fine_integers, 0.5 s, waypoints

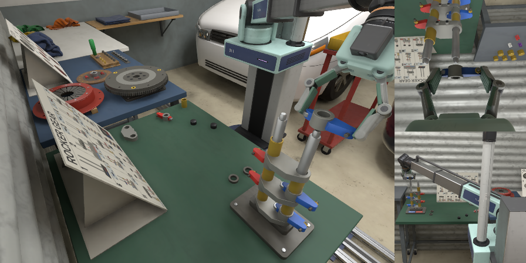R 705 662 1072, 60 -1 -80, 2 100 0, 78. Camera 1031 759 1264, -49 -63 -60, -78 62 -2
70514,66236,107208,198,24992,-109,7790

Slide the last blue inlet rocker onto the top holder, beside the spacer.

70539,66267,103124,306,24987,-144,6803
